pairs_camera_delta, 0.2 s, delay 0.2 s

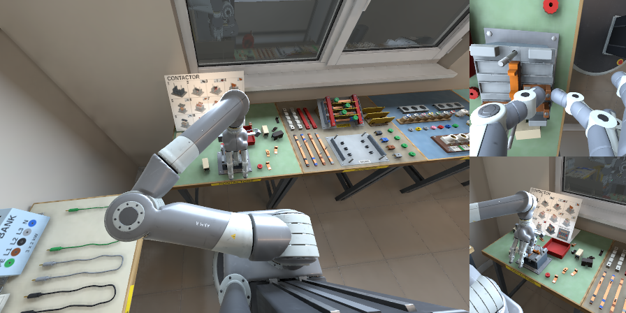R 2 6 714, 1 61 79, 13 78 -61, 6, tips 0 -15 176, 30 94 176, 0 14 178, -30 94 177. Base. Head -3 56. Camera 703, 0 -56 -83

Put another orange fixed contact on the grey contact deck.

position x=+14 y=-40 z=-44 rotation rx=+0.1 ry=+0.8 rz=+1.3 grip=+9 thumb thumb_x=+0 thumb_y=-5 thumb_z=+0 index index_x=+0 index_y=+19 index_z=-10 middle middle_x=+0 middle_y=+4 middle_z=+0 ring ring_x=+0 ring_y=+17 ring_z=-9 | base forward=+0 left=+0 turn_left=+0.0
